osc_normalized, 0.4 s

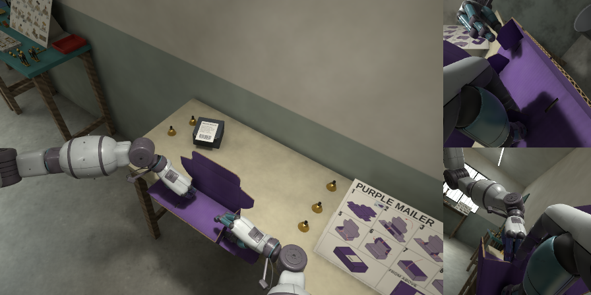R 608 -66 866, 0 75 -66, 1 66 75, 28, tips 22 24 153, 22 91 155, 9 54 93. L 646 137 824, 39 -8 -92, -3 99 -10, 0, tips 21 -48 152, 25 -66 155, 9 -56 79. Base. Camera 224 -346 1809, 52 41 -75, 64 -76 3

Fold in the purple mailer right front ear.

[-0.166, 0.252, -0.049, -0.115, 0.116, 0.144, 0.57, 0.000, 0.000, 0.000, 0.000, 0.000, 0.000, 0.000, 0.000, 0.000, 0.000, 0.000, 0.000, 0.000, 0.000, 0.000, 1.00, 0.000, 0.000, 0.000, 0.000, 0.000, 0.000, 0.000, 0.000, 0.000, 0.000, 0.000, 0.000]
